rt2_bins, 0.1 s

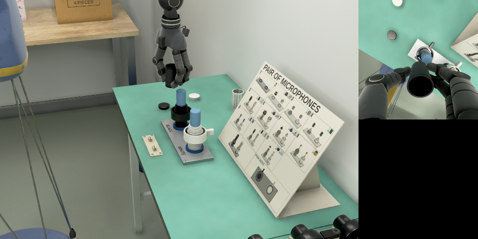R 607 -159 995, -1 1 -100, 42 -91 -1, 34, tips 0 -28 176, 15 29 178, -15 28 178. Base. Camera 137 -1417 1576, 32 82 -48, 93 -37 0

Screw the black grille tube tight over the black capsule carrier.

0 135 125 126 128 128 153 224 128 128 128 128 128 128 128 128 128 128 128 128
